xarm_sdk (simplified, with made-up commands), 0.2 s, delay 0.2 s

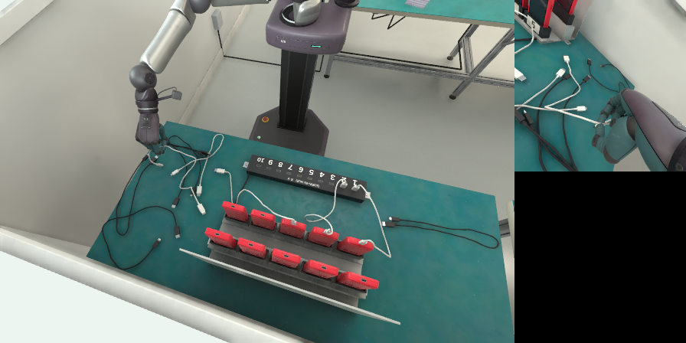R 619 -341 71, 8 4 -100, 98 20 9, 0, tips 18 37 105, 20 49 107, 7 45 63, -10 43 56, -22 41 51. Base. Camera 937 137 754, -42 -18 -89, -29 96 -6
arm.set_servo_cartesian([619.1, -341.4, 70.9, 174.9, -1.2, 101.6])
arm.set_gripper_position(0)
arm.move_thumb(17.8, 37.5, 104.9)
arm.move_index(19.5, 49.5, 107.1)
arm.move_middle(6.8, 44.7, 62.6)
arm.move_ring(-10.0, 42.9, 56.0)
arm.move_little(-21.7, 41.4, 51.2)
base.move(0.0, 0.0, 0.0)

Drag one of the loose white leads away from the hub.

arm.set_servo_cartesian([601.3, -348.5, 5.1, 174.9, -1.3, 106.1])
arm.set_gripper_position(3)
arm.move_thumb(18.2, 44.4, 102.0)
arm.move_index(21.5, 40.5, 101.0)
arm.move_middle(6.7, 44.7, 63.0)
arm.move_ring(-10.1, 43.1, 55.8)
arm.move_little(-21.1, 40.6, 51.4)
base.move(0.1, -0.1, 0.0)
